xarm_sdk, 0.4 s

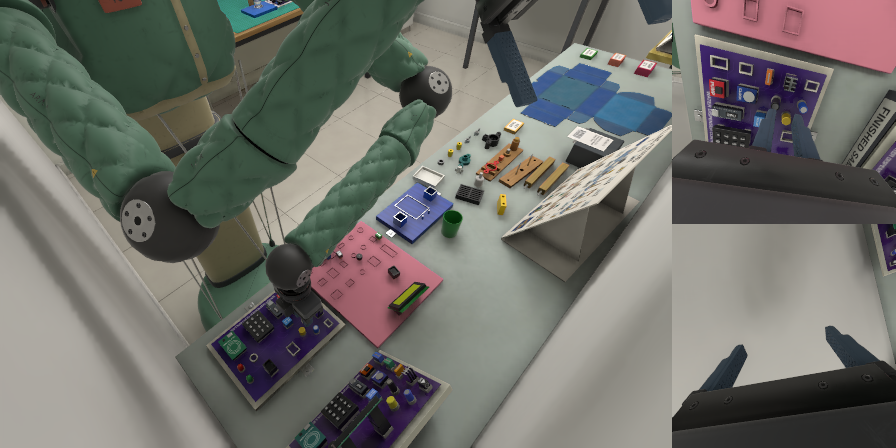R 863 149 1493, 78 -27 -57, -58 5 -81, 110. L 593 -38 854, 0 0 -100, 100 8 0, 23. Camera 982 -191 1649, -53 37 -76, 63 78 -6
right.set_servo_cartesian([863.4, 148.7, 1492.5, -125.1, -7.0, -104.2])
right.set_gripper_position(850)
left.set_servo_cartesian([593.2, -38.1, 854.2, 179.9, -0.3, 94.6])
left.set_gripper_position(181)

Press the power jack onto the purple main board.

right.set_servo_cartesian([862.6, 150.3, 1492.7, -125.1, -7.0, -104.2])
left.set_servo_cartesian([533.3, 66.9, 866.8, 180.1, -0.3, 88.2])
left.set_gripper_position(228)
